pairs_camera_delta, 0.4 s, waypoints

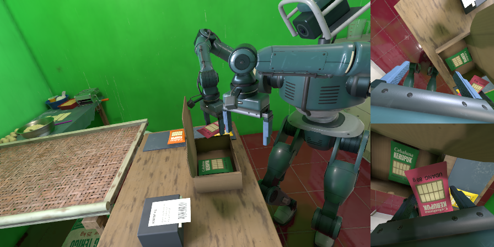R 124 16 812, 18 86 47, -48 -35 81, 86. L 174 29 550, 18 87 46, -66 -24 71, 110. Base. Camera 531, -18 -87 -46

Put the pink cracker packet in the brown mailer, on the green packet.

R: position x=-19 y=+55 z=-87 rotation rx=+4.7 ry=+24.8 rz=+13.1 grip=-1 | L: position x=+0 y=+0 z=+0 | base forward=+0 left=+0 turn_left=+0.0
